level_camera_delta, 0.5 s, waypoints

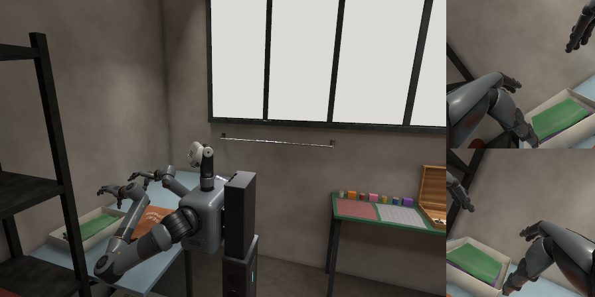R -518 589 1371, -62 79 -1, -74 -58 34, 96, tips 17 -13 122, 29 106 124, 6 107 125, -18 107 121. L -596 590 1199, -51 81 30, 74 59 -33, 96, tips 17 13 122, 29 -106 123, 6 -107 125, -18 -107 121. Base. Camera 1680, 0 26 97, 100 1 0

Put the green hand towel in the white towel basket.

done
